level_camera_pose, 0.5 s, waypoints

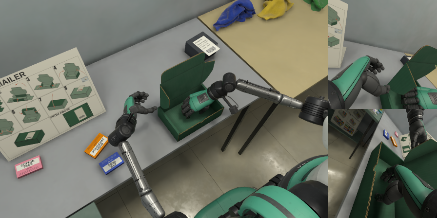R 155 958 566, -8 99 12, -94 -3 -34, 46, tips 15 16 125, 21 77 125, 4 77 125, -12 78 121, -28 80 109. L -37 839 547, 72 50 49, 56 0 -83, 49, tips 15 -14 124, 21 -78 125, 4 -78 125, -12 -78 121, -27 -80 110. Base. Camera 1777, 2 85 52, 100 -2 0
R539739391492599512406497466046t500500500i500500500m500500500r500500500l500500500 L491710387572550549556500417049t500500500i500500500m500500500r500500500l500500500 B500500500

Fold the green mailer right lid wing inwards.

R539739392490599510406494466037t501510500 L493711382568556547553505416047t500498500
